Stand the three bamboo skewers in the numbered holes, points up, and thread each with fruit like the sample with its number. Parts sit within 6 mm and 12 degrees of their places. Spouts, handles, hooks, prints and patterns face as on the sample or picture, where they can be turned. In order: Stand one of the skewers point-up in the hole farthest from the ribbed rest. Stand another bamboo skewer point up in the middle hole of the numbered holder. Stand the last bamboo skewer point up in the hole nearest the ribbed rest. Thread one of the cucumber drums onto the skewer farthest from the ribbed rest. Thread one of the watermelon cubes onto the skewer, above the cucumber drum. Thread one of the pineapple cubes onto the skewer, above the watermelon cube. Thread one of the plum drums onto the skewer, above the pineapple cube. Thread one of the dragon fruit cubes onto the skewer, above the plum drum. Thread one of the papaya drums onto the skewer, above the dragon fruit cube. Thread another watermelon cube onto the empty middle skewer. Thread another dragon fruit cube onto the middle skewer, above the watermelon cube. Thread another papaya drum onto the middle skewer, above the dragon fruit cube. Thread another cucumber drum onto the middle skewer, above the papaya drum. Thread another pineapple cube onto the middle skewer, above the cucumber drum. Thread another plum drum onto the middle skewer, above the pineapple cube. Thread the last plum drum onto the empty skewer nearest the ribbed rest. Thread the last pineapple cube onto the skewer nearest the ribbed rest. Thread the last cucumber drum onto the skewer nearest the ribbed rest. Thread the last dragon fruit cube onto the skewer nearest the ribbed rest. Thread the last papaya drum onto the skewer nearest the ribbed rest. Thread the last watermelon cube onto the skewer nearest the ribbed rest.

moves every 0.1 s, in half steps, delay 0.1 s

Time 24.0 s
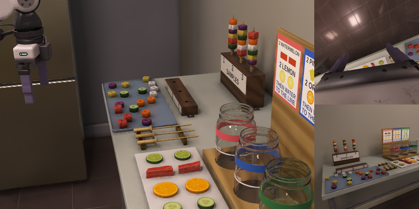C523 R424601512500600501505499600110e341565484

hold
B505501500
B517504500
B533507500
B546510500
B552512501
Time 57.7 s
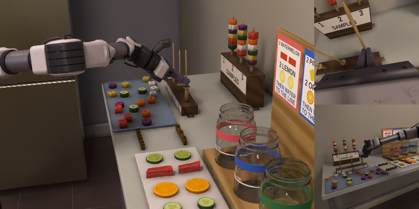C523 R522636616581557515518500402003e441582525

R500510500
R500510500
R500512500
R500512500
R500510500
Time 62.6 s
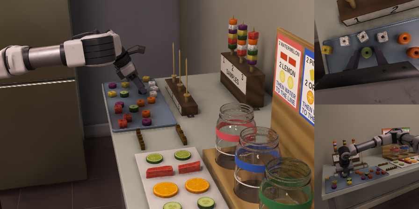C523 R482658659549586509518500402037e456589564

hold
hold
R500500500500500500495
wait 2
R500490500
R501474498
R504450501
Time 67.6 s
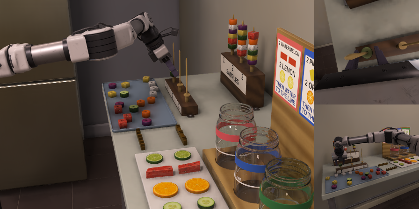C523 R512644666549587509518500402045e456588574

hold
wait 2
R487498497
R471498492500500500492
R447498483
R427500469
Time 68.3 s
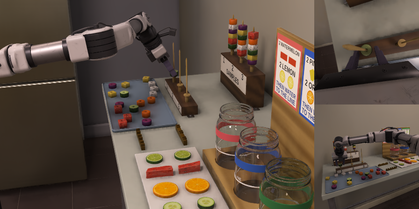C523 R510644666549587509518500402045e456587573

R420502446
R424506423
R427508413
R428508411
R431508411
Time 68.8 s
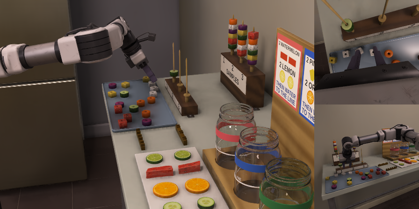C523 R490645650550586509518500402037e454584555

R431508411
R429508409
R431508411
R436512417499498502500
R443516428
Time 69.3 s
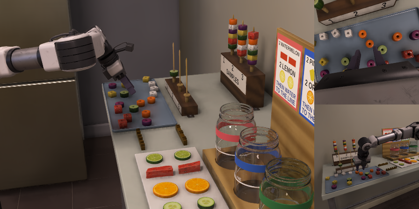C523 R472647627549586509518500402037e445582531

R457516448
R475514467
R489508486
hold
R500500500
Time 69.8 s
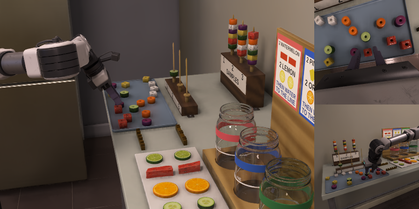C523 R462650615549587510519500402037e438583520

hold
R502502501
R503510500
R501520498
R500532500
R500536500500502500484e508512506
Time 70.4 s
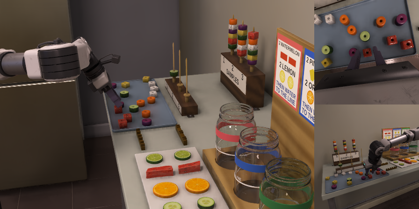C523 R463654615549587509519500402037e438585520

R500526500
R500510500
hold
hold
hold
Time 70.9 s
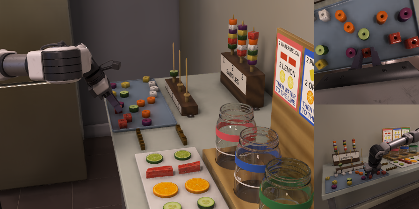C523 R463657615549587509518500402023e439586521

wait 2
R500486500
R502470501
R507444508
R516426518
R534422538498500499500
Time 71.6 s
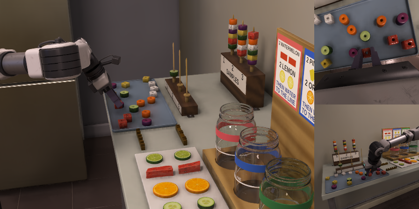C523 R464649616549587509518500402023e438580521

R552428557
R562434570
R563438574
R563440574
R565438573
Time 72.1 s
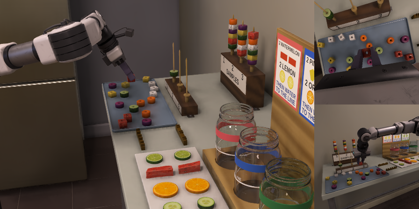C523 R478631632549587508518499402023e446573538

R565440573501500498500
R565440573
R566442574
R566446574
R563454572
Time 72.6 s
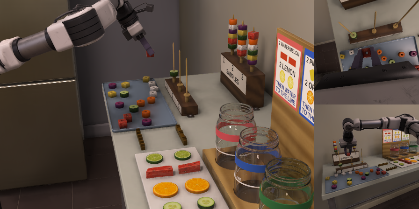C523 R495615652549587509518500402023e450569559

R557464566
R545476549
R529488531
R514496514
hold
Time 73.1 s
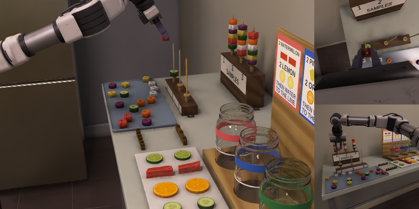C523 R506608665549587509518500402023e451569573

R501500498
hold
hold
hold
R513502503
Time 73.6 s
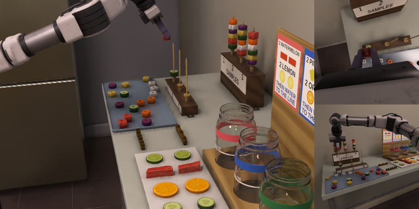C523 R506608665550586509518500402023e451569573

R526504506
R529508505
R525512504
R516514503
R506518502
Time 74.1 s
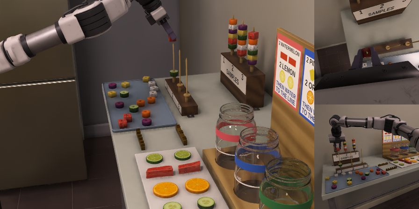C523 R512610666549586509518500402023e452570576

R502522501
R500526500
R500522500
R500518500
hold
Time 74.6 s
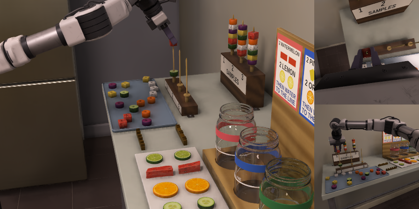C523 R512614667550586509518500402023e453573576

hold
hold
R500516500
R500532500
R501556498
R501574498
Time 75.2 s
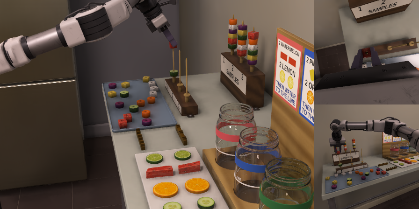C523 R512617667550586509518500402023e453574576

R501588498
R503586500
R500572500
R500554500
R500540500
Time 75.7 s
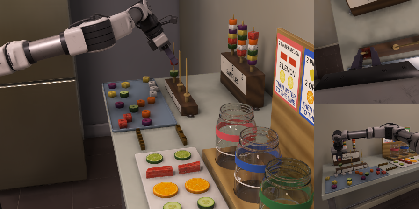C523 R512636667550586509518500402023e455583575

R500530500
R500520500
hold
hold
hold
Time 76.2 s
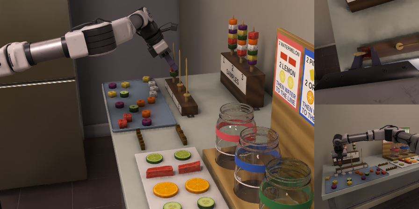C523 R513640667550586509518500402023e455584575

R500504500500500503515
hold
R500502500
hold
hold
hold
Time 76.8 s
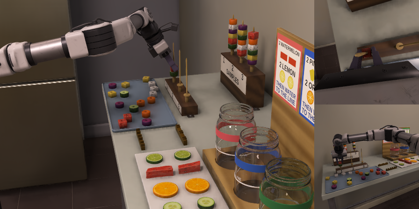C523 R512640667549587509518500402038e455585575

hold
hold
hold
R490500497
R474500494500498500500
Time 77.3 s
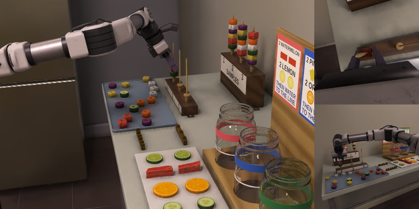C523 R512640667549587509518500402038e455585575

R453498495500490500500
R436500497500482500500
R424506505500474500500
R416514515500466500500
R414518523500464500500
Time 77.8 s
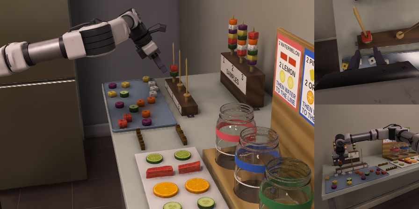C523 R499640666548586515529500404038e455583568

R417520526500464500500
R416520530499464502500
R418522529499464502500
R419524527500466500500
R426524525500468500500
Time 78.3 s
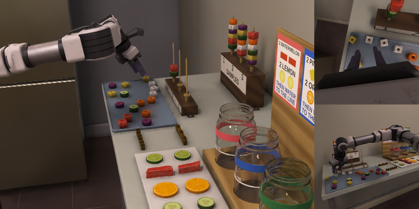C523 R477645673541586529559500419038e455585565

R444520519500474500500
R466516511499480502500
R486508504
R496502502
hold
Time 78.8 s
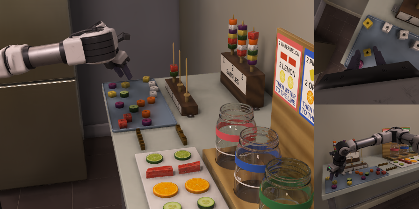C523 R464650677534587537574499433038e456587565

hold
R500512500502498501500
R499524502
R500534500
R500538500501500498481
R500528500
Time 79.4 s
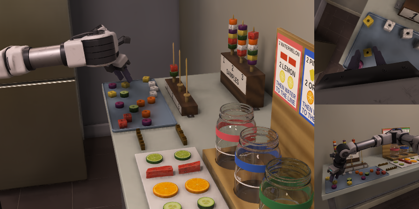C523 R464654677533587537575500434038e456590565

R500512500500500500500
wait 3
R500500500500500500495
hold
hold
R500490500
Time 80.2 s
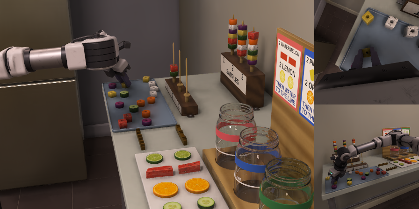C523 R464658677533586538575500434022e456592565

R500474500500502500500
R506450499500510500500
R514428496500518500500
R533418491500526500500
R554418484500530500500
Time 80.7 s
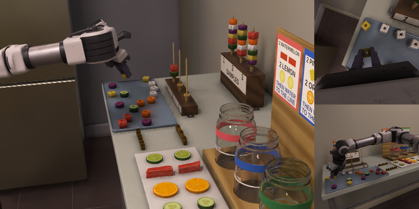C523 R466646676536586535569500427022e456587565

R569422481500532500500
R573424479500532500500
R575426481500532500500
R576426479500530500500
R576428479498530499500
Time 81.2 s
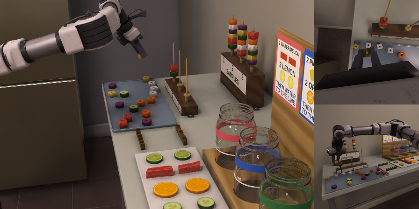C523 R487624671545587522543501410022e453575567

R577430478498530499500
R573440479500528500500
R568452480500526500500
R551468485501518498500
R532482492500512497500
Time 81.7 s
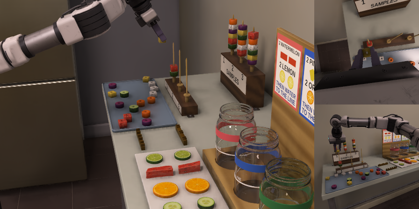C523 R504609666548587511521501402022e452569572

R515492497
R504498498500502500500
hold
hold
R513502503
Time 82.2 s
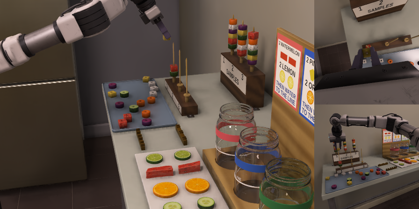C523 R506608665549587509518500402022e451569573

R525504504
R529508505
R525512504
R516514503
R506518502
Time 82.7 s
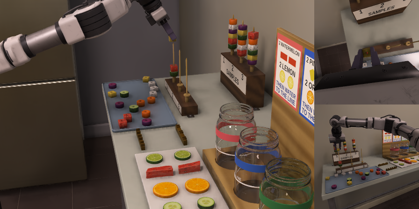C523 R512610666549587509518500402022e452571576

R500522500
R500526500
R500526500
R500524500
R500516500
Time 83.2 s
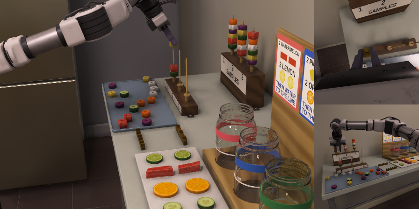C523 R512615666550586509518500402022e453573576

hold
hold
hold
R501516498
R501532498
R500558500
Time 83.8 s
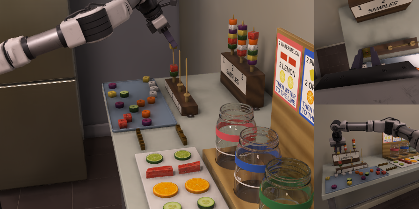C523 R512618666550586509518501402022e453574575

R500576500
R500574500
R503558500
R500542500
R500532500
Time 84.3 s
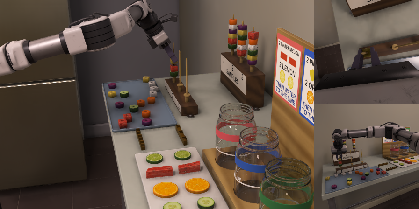C523 R513632666550586509518500402022e455580574

R500520500
hold
hold
R500508500500500503515
R500504500
hold
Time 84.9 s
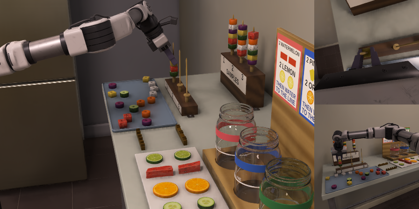C523 R512634666550586510518501402022e455582574

R500504500499500502500
hold
hold
hold
hold
R487498497
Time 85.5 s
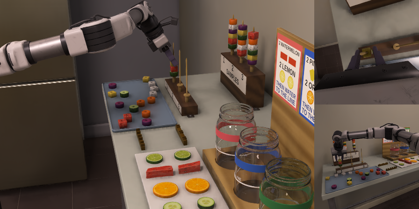C523 R512634666549587509518500402037e455582574

R470498496500500500506
R440502495
R416508496
R400516506
R392524519
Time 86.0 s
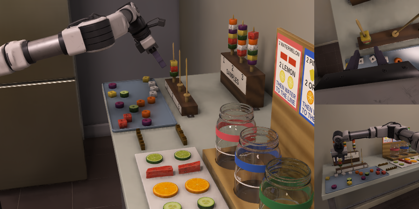C523 R498635665549586509518500402043e455580570

R392532526
R393534527
R392534526
R393532527
R400532525
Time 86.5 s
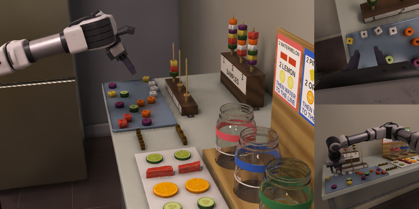C523 R470643672549586509518500402043e455580576

R410532522
R436528515
R461520510
R483510505
hold
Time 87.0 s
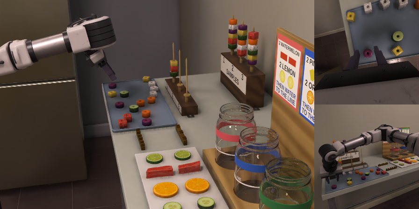C523 R452650676549587509518500402043e454583586

R500500500
hold
R500502500
R500512500
R498524499
R498536499
R500540500500500500482
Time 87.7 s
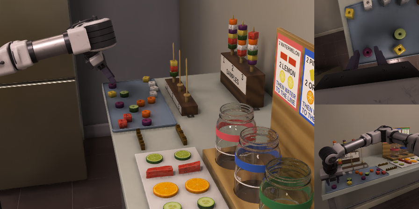C523 R452654676549587509518500402043e454584587

R500528500
R500512500
hold
hold
hold
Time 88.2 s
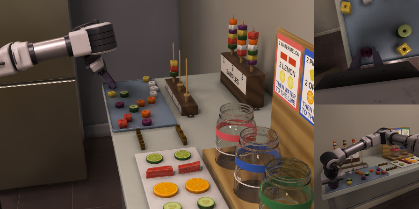C523 R452658676549587509518500402028e455587588

hold
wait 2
R500490500
R500474500
R506450499
R515432497
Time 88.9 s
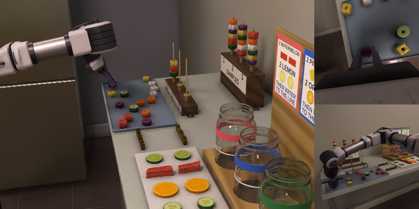C523 R452656676549587509518500402027e455586587

R536424493
R557426487
R572430484
R579434482
R581436483
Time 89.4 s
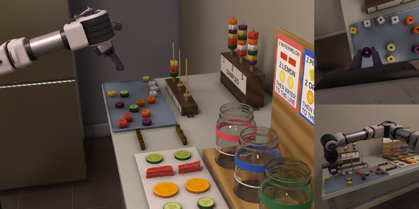C523 R463637674549587509518500402027e454577580

R582438484
R582438484
R581438483
R582440481
R583444483
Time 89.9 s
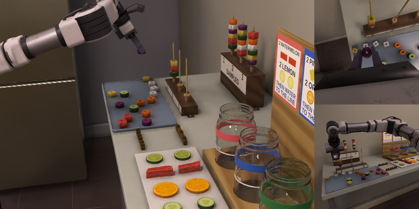C523 R486619669549587509518500402027e452571572

R581454483
R571462485
R553474489
R532486495
R514494499
